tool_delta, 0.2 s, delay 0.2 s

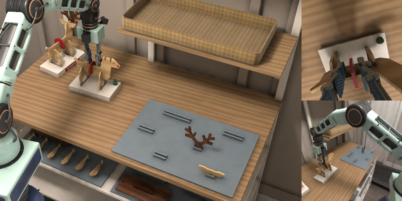R -239 1135 1517, 0 100 0, 92 0 -40, 28. Base. Camera 2085, 0 67 75, 100 0 0

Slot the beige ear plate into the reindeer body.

R500501489500500500501 B500500500
